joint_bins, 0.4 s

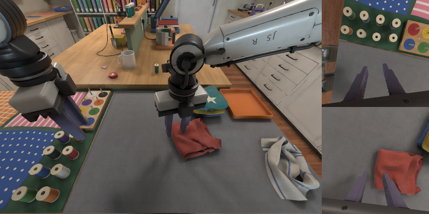R joints 122 19 -116 109 -63 69 63, 380 -51 905, -1 0 -100, 26 -97 0, 41. L joints 98 57 -74 125 107 -106 1, 344 227 971, 0 0 -100, 94 35 0, 41. Torso joints 287. Base. Head 0 46. Camera 151 0 1257, 70 0 -72, 0 -100 0

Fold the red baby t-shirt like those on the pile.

127 129 127 130 126 126 128 81 128 128 128 128 128 128 129 81 128 128 128 128 128 128
